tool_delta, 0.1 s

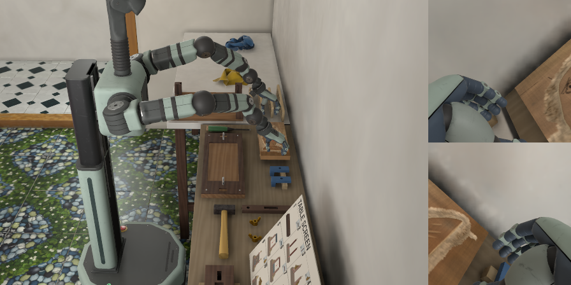R 255 1134 1689, 0 99 10, 100 1 -9, 44, tips 13 11 104, 18 68 105, 3 68 105, -10 68 102. L 260 1130 2000, 0 99 -11, -100 -1 -6, 44, tips 13 -11 105, 18 -67 106, 4 -67 105, -10 -69 102. Base. Camera 1217, 0 54 84, 100 0 0

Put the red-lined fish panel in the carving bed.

R497501516500500501501t500500500i500500499m500500500r500500500 L500498517500500500501t500500500i500500500m500501500r500500500 B500500500
